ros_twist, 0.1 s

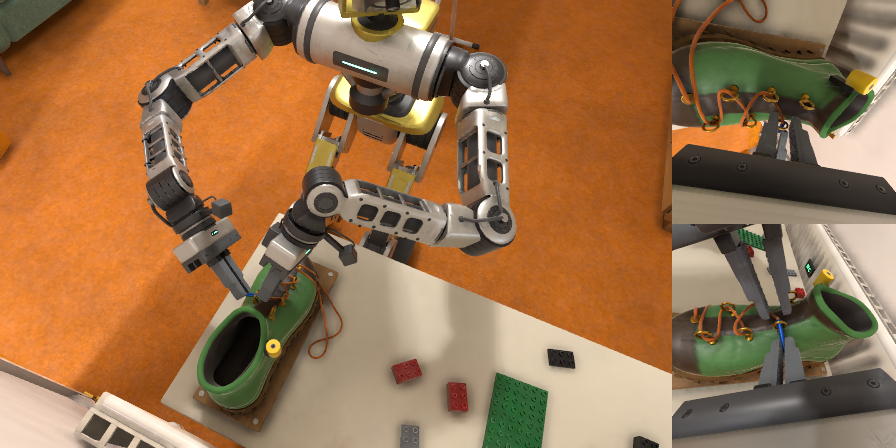R 577 -7 133, 35 79 -51, 82 1 57, 5. L 562 42 153, 57 -21 -80, 82 1 58, 16. Base. Camera 793 255 862, -48 -20 -85, -43 90 3

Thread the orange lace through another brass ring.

right_twist: {linear: {x: 0.011, y: -0.071, z: -0.019}, angular: {x: 0.00, y: 0.00, z: 0.00}}
right_gripper: {position: 0.000}
left_twist: {linear: {x: -0.015, y: 0.017, z: 0.031}, angular: {x: 0.00, y: 0.00, z: 0.00}}
left_gripper: {position: 0.016}
cmd_vel: {linear: {x: 0.000, y: 0.000}, angular: {z: 0.00}}
